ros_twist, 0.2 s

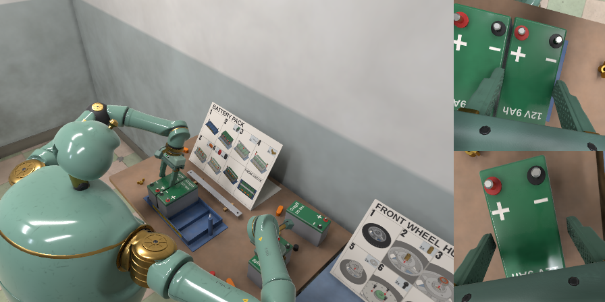R 426 -417 860, 30 -7 -95, -22 -98 0, 88. L 488 82 894, -33 9 -94, 27 96 0, 61. Base. Camera -185 -624 1800, 66 42 -62, 55 -84 2

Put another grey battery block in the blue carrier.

right_twist: {linear: {x: -0.002, y: 0.001, z: -0.005}, angular: {x: 0.00, y: 0.00, z: 0.00}}
right_gripper: {position: 0.088}
left_twist: {linear: {x: 0.000, y: 0.000, z: 0.000}, angular: {x: 0.00, y: 0.00, z: 0.00}}
left_gripper: {position: 0.061}
cmd_vel: {linear: {x: 0.000, y: 0.000}, angular: {z: 0.00}}
